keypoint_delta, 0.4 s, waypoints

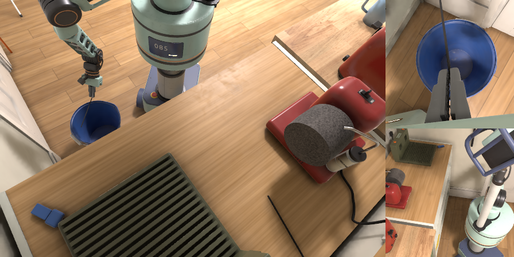R -418 1089 669, -13 82 -56, -97 0 23, 2. Camera 1516, 9 90 43, 99 -10 0

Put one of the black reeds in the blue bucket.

R504614472500526548509525547
